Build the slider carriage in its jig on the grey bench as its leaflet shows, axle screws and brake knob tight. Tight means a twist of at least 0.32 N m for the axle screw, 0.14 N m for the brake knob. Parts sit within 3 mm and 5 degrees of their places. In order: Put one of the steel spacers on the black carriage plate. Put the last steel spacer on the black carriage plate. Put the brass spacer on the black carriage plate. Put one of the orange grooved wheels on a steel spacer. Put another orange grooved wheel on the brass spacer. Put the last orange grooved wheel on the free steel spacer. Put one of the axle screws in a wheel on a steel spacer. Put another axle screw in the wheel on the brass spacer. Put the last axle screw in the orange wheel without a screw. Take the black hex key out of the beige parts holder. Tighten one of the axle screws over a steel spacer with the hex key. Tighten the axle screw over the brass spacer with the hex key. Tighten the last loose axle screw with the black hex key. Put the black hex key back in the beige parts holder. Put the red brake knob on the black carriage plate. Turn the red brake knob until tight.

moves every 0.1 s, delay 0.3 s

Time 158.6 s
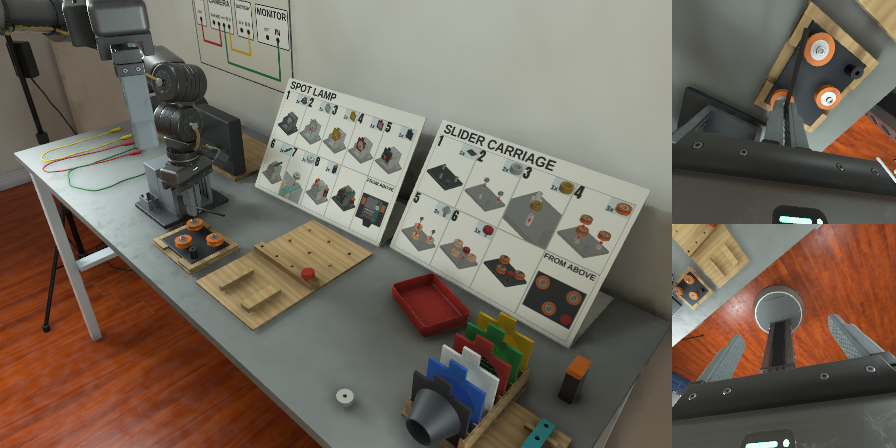C534 R450557377500600500540500408110e474486320 L421659494500600500466500406004e377561525

L499500503499460500500
L499500502499471500500
L499500501500481500500
L500500500500491500500
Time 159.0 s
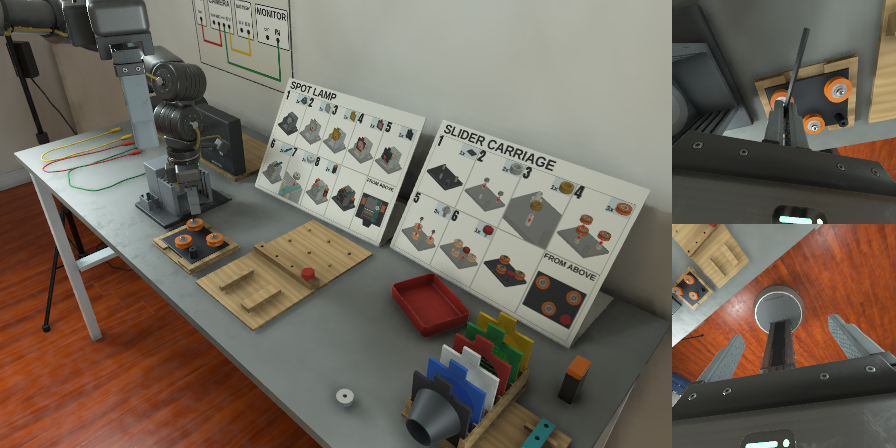C534 R450557377500600500540500408110e474486320 L421659495501600500538500407004e376562526

L500499499
hold
hold
hold
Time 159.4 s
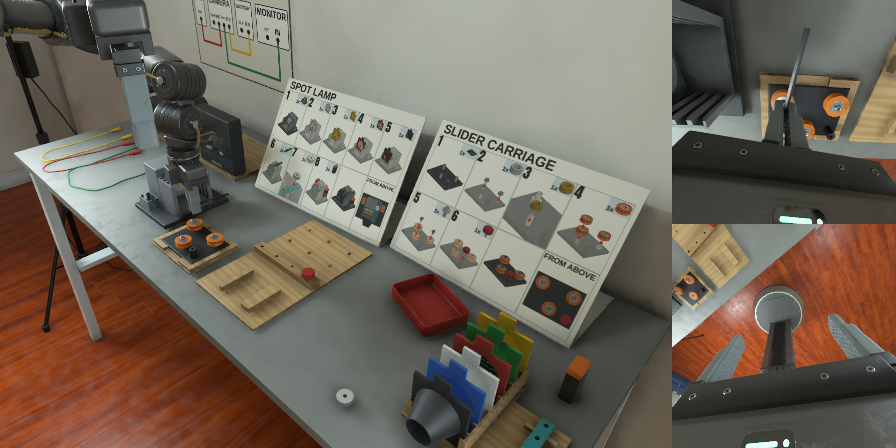C534 R450557377500600500540500408110e474486320 L421659496501600500558499419004e374563526

L500502500
L500503500
L500503500
L500503500
L500503500
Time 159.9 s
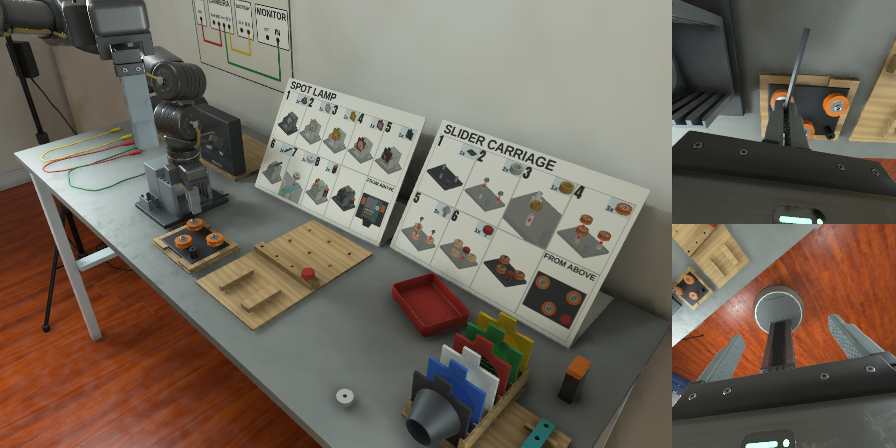C534 R450557377500600500540500408110e474486320 L421659495501600500558499419004e374563526

L500503500
L500502500
hold
hold
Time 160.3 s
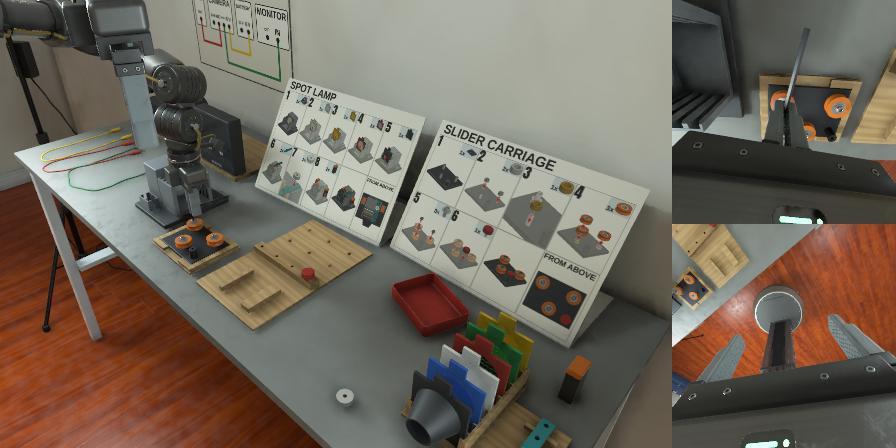C534 R450557377500600500540500408110e474486320 L421660495501600500558499419004e375564525

L500500499500511500500
L501500498500525500500
L501500497500541500500e505494500
L501500496500552500500
L500500496500558500500
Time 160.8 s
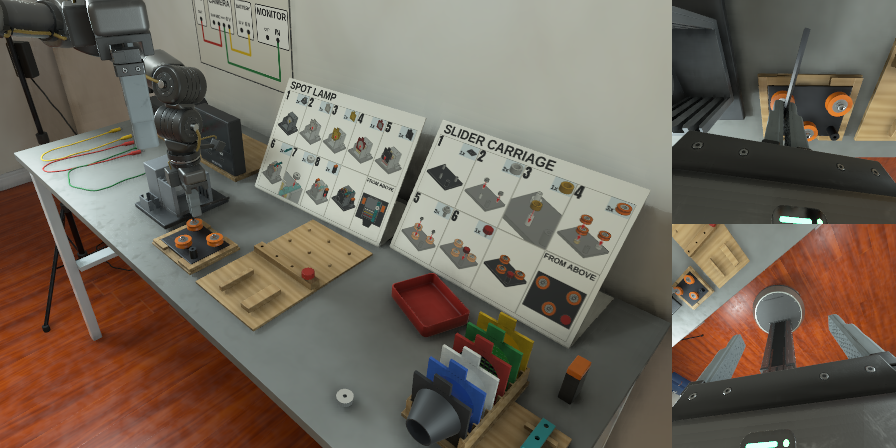C534 R450557377500600500540500408110e474486320 L421661495501600500549499413004e375564525

L499500496500560500500e506494499
L498500496500560500500e506491500
L498500496500559500500e505492500
L497500497500559500500e505494499
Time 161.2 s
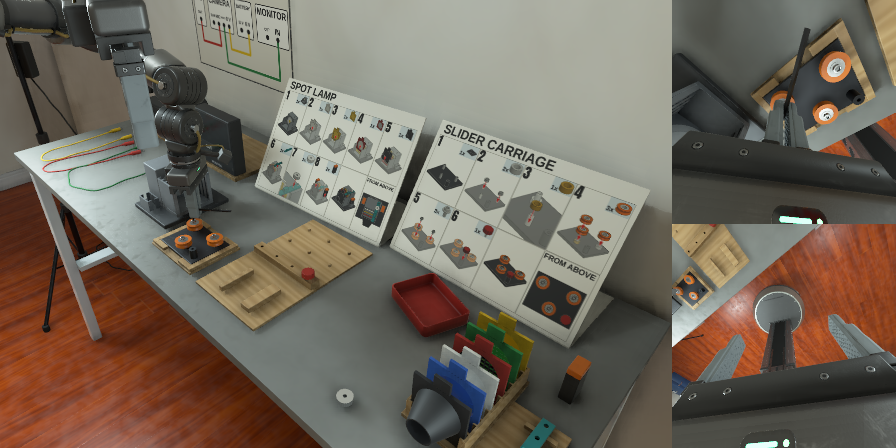C534 R450557377500600500540500408110e474486320 L421661494501600499478499402004e377562525

L497500498500559500500
L496500498500558500500
L496500499500556500500e505493499
L497500500500545500500e505493499
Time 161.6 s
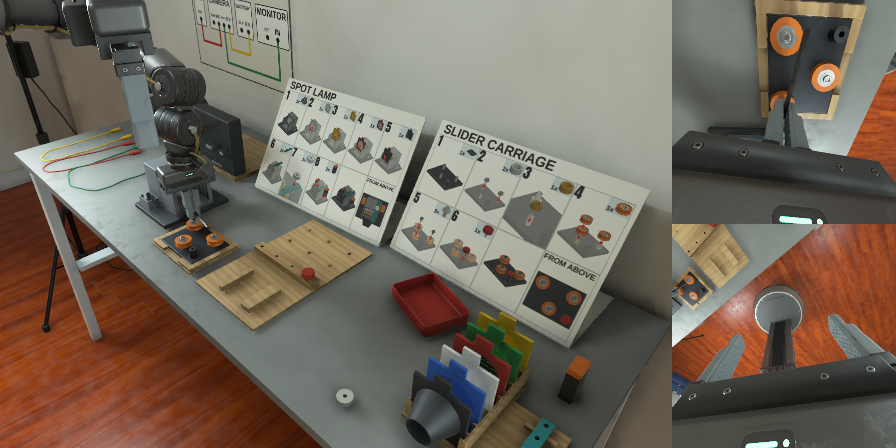C534 R450557377500600500540500408110e474486320 L420661493500600499412500452004e379559525

L498500500500528500500
L499499500500508500500
L500498500500493500500
L501495500500491500500
